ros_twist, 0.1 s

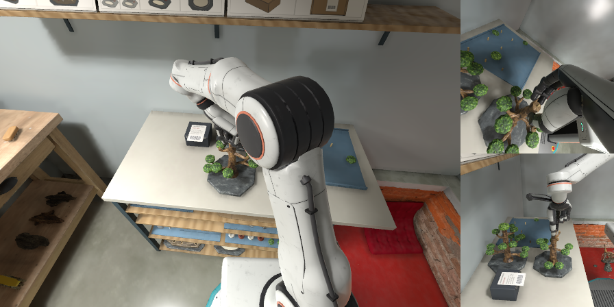R 562 169 223, -1 1 -100, -15 -99 -1, 30, tips 21 41 176, 34 92 178, 9 92 178, -14 56 89, -30 56 81. Base. Camera 19 160 786, 65 2 -76, 3 -100 0

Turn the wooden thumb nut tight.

twist: {linear: {x: -0.005, y: -0.003, z: 0.000}, angular: {x: -0.02, y: 0.01, z: 1.97}}
gripper: {position: 0.031}
thumb: {thumb_x: 0.000, thumb_y: 0.000, thumb_z: 0.000}
index: {index_x: 0.000, index_y: 0.000, index_z: 0.000}
middle: {middle_x: 0.000, middle_y: 0.000, middle_z: 0.000}
ring: {ring_x: 0.001, ring_y: -0.001, ring_z: 0.018}
little: {little_x: -0.006, little_y: 0.000, little_z: 0.018}
cmd_vel: {linear: {x: 0.000, y: 0.000}, angular: {z: 0.00}}
